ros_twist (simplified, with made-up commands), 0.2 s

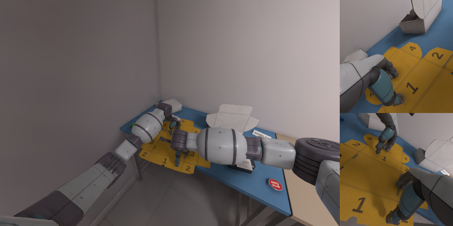R 618 73 911, -12 3 -99, 95 -28 -12, 95, tips 21 0 154, 29 116 155, 6 115 155. L 849 176 909, -12 5 -99, -90 41 13, 60, tips 22 -17 153, 30 -97 155, 6 -99 154. Base. Head 15 33. Camera 143 23 1546, 81 22 -54, 26 -97 0

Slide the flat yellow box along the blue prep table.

right_twist: {linear: {x: 0.000, y: -0.001, z: 0.087}, angular: {x: 0.00, y: 0.00, z: 0.00}}
right_gripper: {position: 0.095}
right_thumb: {thumb_x: 0.000, thumb_y: 0.000, thumb_z: 0.000}
right_index: {index_x: 0.000, index_y: 0.000, index_z: 0.000}
right_middle: {middle_x: 0.000, middle_y: 0.000, middle_z: 0.000}
left_twist: {linear: {x: 0.003, y: 0.001, z: 0.085}, angular: {x: 0.02, y: 0.03, z: 0.00}}
left_gripper: {position: 0.060}
left_thumb: {thumb_x: 0.000, thumb_y: 0.000, thumb_z: 0.000}
left_index: {index_x: 0.000, index_y: 0.000, index_z: 0.000}
left_middle: {middle_x: 0.000, middle_y: 0.000, middle_z: 0.000}
cmd_vel: {linear: {x: 0.000, y: 0.000}, angular: {z: 0.00}}
head: {pan: 0.00, tilt: 0.00}
